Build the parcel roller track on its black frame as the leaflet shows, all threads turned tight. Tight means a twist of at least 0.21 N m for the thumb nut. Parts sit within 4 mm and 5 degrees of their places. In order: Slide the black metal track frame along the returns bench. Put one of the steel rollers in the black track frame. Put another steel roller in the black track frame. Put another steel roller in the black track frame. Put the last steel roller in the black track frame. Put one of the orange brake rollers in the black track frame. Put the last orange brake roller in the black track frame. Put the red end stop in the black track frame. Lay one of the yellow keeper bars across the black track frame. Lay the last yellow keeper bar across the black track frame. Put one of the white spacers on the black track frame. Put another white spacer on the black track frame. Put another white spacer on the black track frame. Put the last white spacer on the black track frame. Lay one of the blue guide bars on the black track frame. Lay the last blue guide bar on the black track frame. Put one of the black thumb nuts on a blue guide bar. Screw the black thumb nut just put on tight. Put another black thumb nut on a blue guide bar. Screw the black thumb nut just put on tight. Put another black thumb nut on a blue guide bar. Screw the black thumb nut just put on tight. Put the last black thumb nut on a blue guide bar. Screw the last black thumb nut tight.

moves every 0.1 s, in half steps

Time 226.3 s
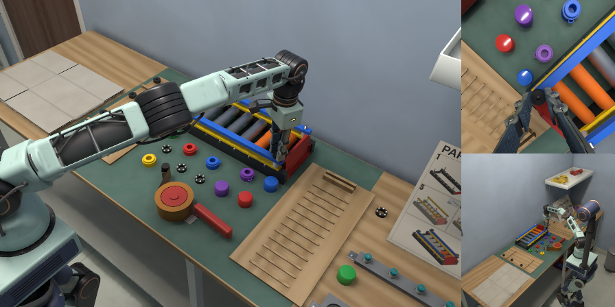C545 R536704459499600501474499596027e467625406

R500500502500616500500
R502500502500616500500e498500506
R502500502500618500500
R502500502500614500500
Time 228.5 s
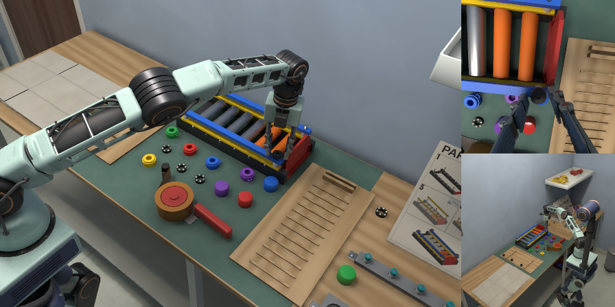C545 R536704458499600501598502481040e464621411

R500500500500382500500
R500502498500384500500
R500502500500386500500
R500502500500382500500
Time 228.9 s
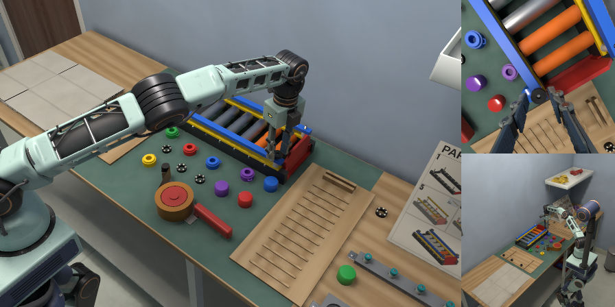C545 R536704458499600501577500564040e465622408

R500500500500384500500e508510488
R500500500500382500500
R502500500500386500500
R500502500500384500500
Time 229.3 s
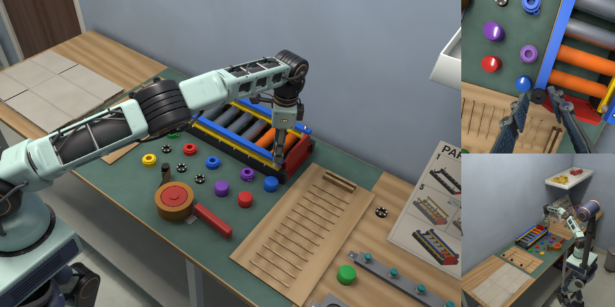C545 R536704459499600501501499600040e466624406

R500502500500384500500
R500500500500382500500e508512492
R500500500500382500500
R500500500500382500500
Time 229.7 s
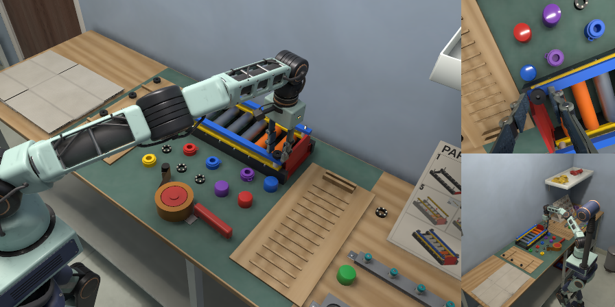C545 R536704459499600501423498564040e467626404

R500500500500386500500
R500500500500384500500
R500500500500384500500e506514494
R500500500500384500500
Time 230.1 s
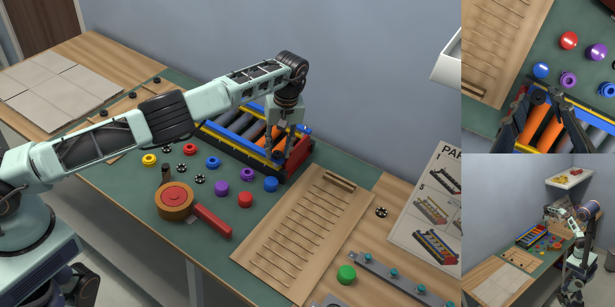C545 R536704459499600501402499483040e468628403

R500502500500382500500
R500500500500382500500
R500500500500384500500
R500500500500384500500e504510494
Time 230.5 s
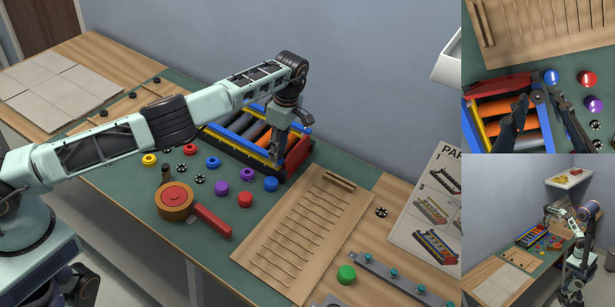C545 R536704459498600501451500413040e469629403

R500500500500384500500
R500502500500390500460
R500500500500432500500
R500500500500476500500
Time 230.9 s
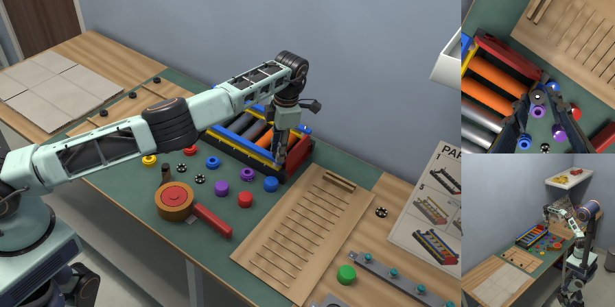C545 R536704458498600501521501402029e469631402

hold
hold
hold
R500500500500508500500
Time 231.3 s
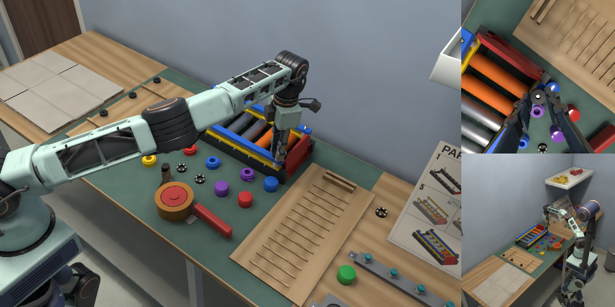C545 R536704459498600501522501403027e469631402

R500500500500548500500
R500500500500592500500e498496498
R500500500500612498500
R502500500500616500500
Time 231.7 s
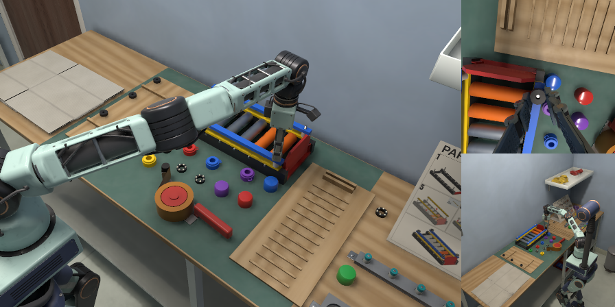C545 R536705459499600501467501406027e469630402

R502500498500618500500
R500500498498616500500e496494502
R500500498498616500500
R500498498500616500500
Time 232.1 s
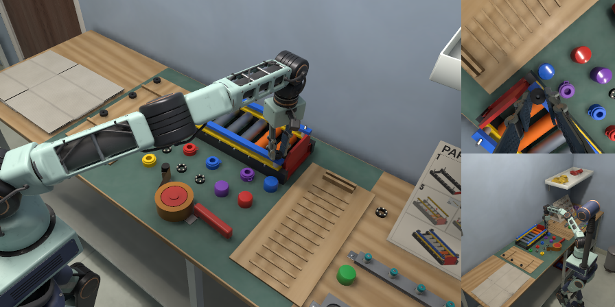C545 R536705459499600501406499467027e468628403

R500498498498614500500
R500498498498614500500e498498506
R500498498500616500500
R500498498500616500500
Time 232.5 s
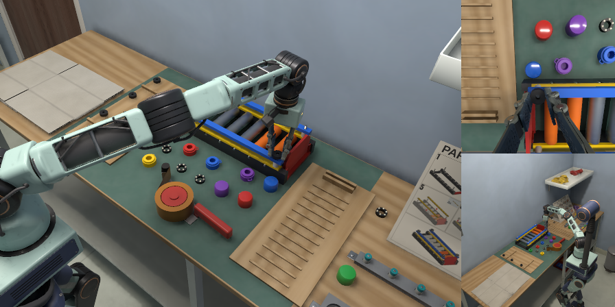C545 R536705459499600502414498551027e468627404

R500498498498616500500
R498498498500618500500
R498498498500618500500
R498498498500614500500e498496508
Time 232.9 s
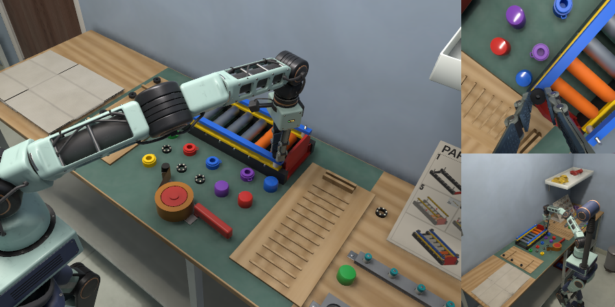C545 R536705459499600501483498599027e466624406

R498498498500618500500
R498498498500616502500
R498498500500618502500
R498498500500618500500e498492508
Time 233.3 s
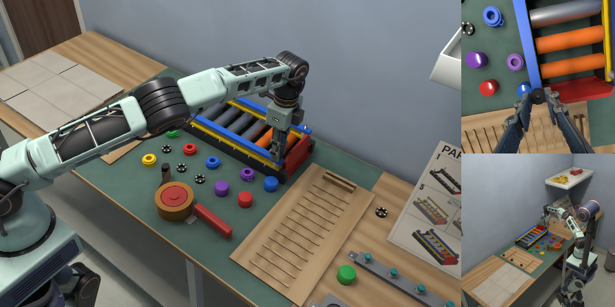C545 R536705458499600501566500575027e465623408

R498498500500616500500
R498498500500616500500
R498498500500616500500
R498498502500616500500
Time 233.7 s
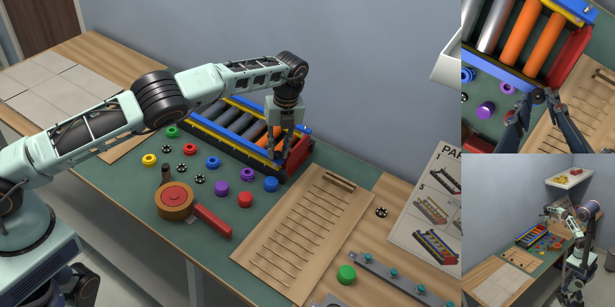C545 R536705458499600501600501498027e464621409

R500496502500618500500e496498510
R500496502500610500513
R500496502500568500500
R500498500500524500500
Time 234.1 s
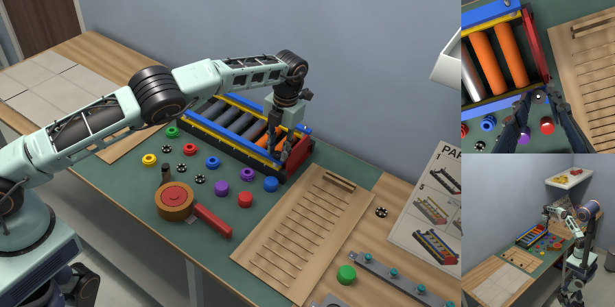C545 R536704459499600501573501432039e463620412

hold
hold
hold
R500500500500452500500
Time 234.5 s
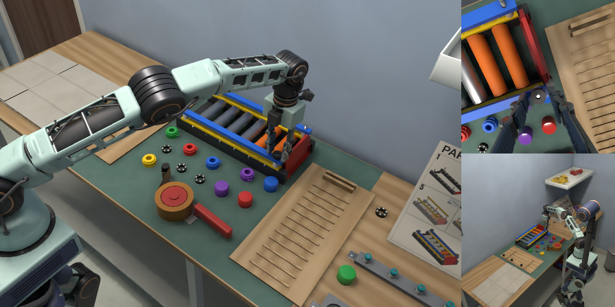C545 R536705459499600501572502431040e463620411

R500500500500404500500
R500500500500384500500
R498500500500382500500
R500500498500382500500e508508488
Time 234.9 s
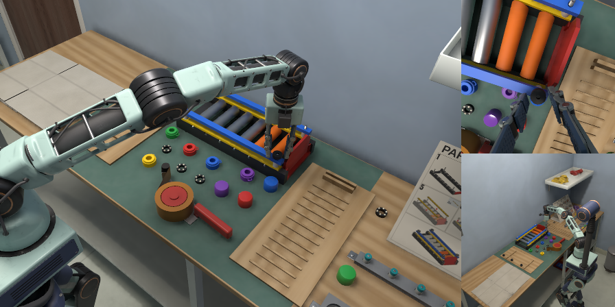C545 R536705459499600501600501503040e464621410

R500500498500384500500
R500500498500384500500
R500500500500384500500e508512490
R500502500500384500500
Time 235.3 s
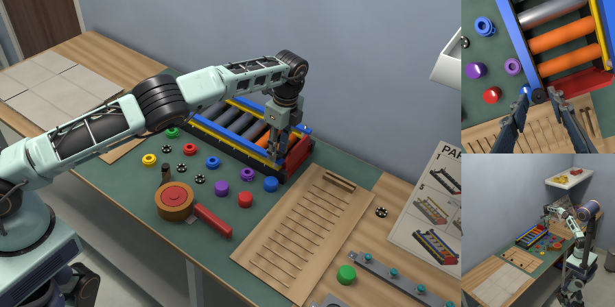C545 R536704458499600501562500579040e465623407

R502502500500384500500
R500500500500386500500
R500500500500384500500e506510492
R500500500500384500500
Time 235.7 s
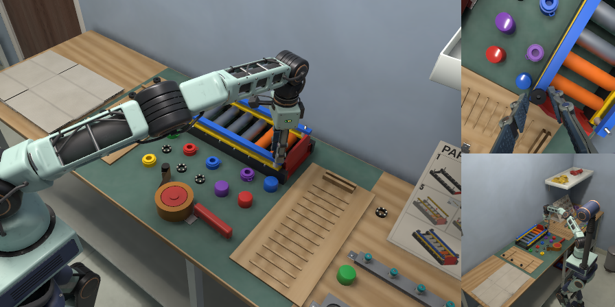C545 R536704458499600501479498598040e467625406

R500500500500382500500
R500500500500384500500
R500500500500384500500e506512492
R500502500500384500500
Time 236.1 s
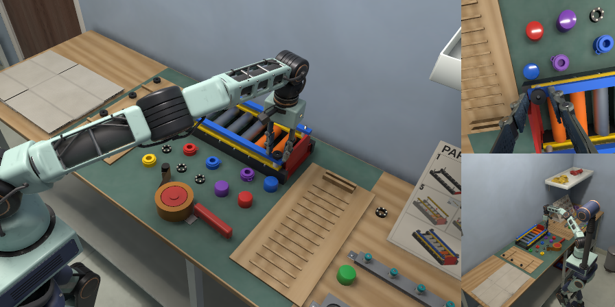C545 R536704458498600501411498546040e468627404

R500502500500384500500
R500500500500382500500
R500500500500384500500
R500500500500386500500e506512492
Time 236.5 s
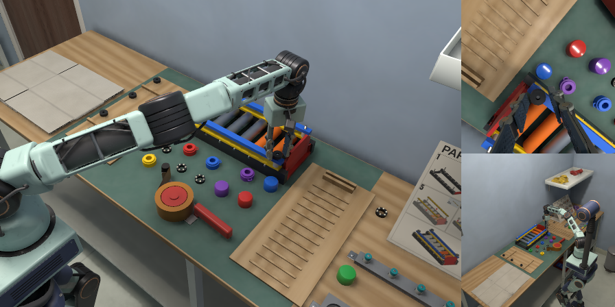C545 R536704458498600501408499462040e468628403

R500500500500382500500
R500500500500382500500
R500500500500384500500
R500502500500384500500
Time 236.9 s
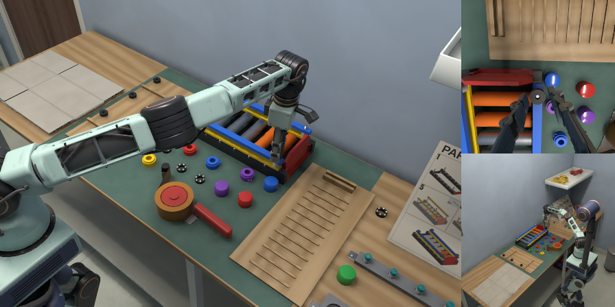C545 R536704458499600501472500404040e469630402

R500504500500394500460e504512494
R498502502500432500500
R500500502500476500500
hold
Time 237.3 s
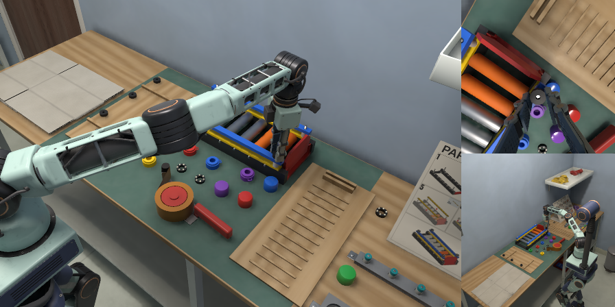C545 R536705459499600501523501403027e469632402

hold
hold
R500498500500508500500
R500498500500548500500
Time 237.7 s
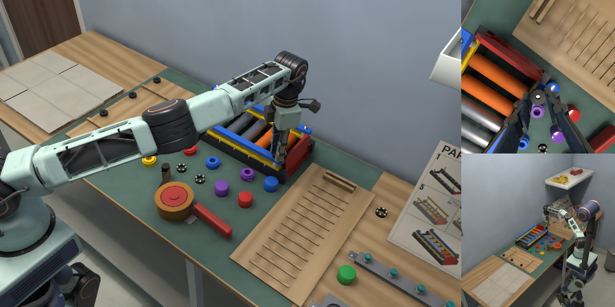C545 R536705459499600501521501402027e469632402

R500498500500592500500
R500498500500612500500
R500498498500618500500
R502498498500618500500e498494502
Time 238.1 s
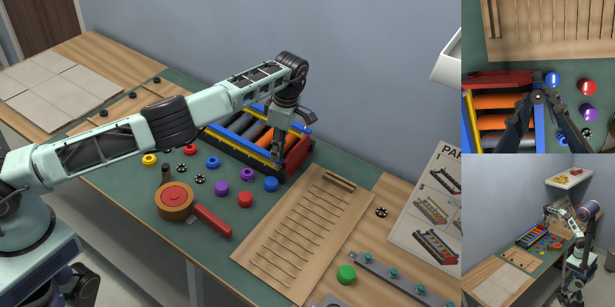C545 R536705459498600501446500416027e469630403

R500498498500616500500
R500498498500618498500
R500498498498616500500e496496502
R500498498498616500500
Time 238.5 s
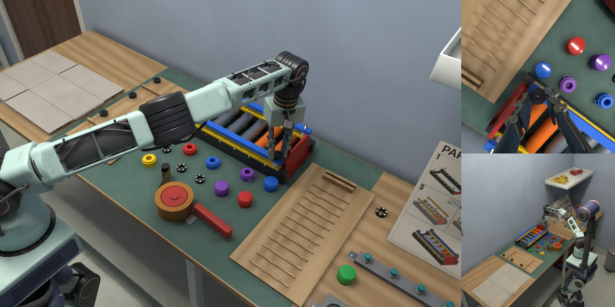C545 R536705459498600501401499487027e468628404

R500498496498618500500
R500498496498618500500
R498498496498616500500
R498498498498616500500
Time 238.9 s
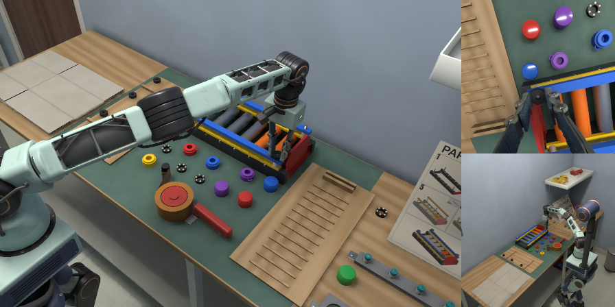C545 R536705459499600502427498568027e467626405

R498498498498616500500e494494504
R498498498498616500500
R498498498498618500500
R498498498498616500500
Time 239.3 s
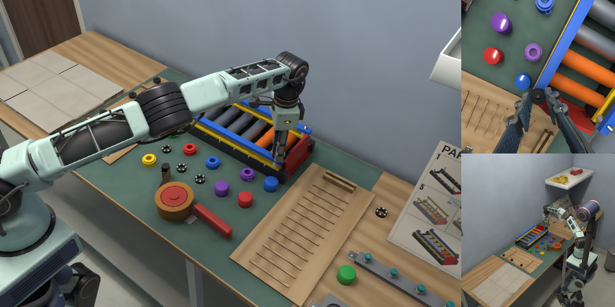C545 R536705459499600501506499600027e466624406

R498498498500616500500
R498496500500616500500e498494506
R498496500500618500500
R498496500500616500500
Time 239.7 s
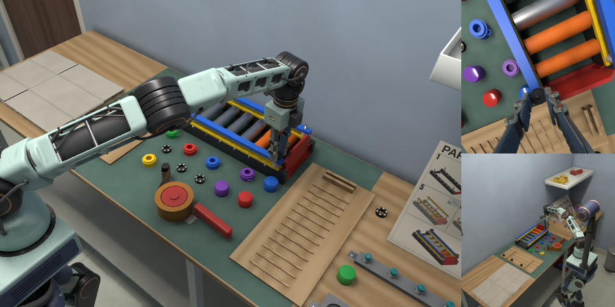C545 R536705458499600501581500559027e465623408

R498496500500616500500
R498496500500616500500
R498496502500616500500e496498510
R498496502500616500500
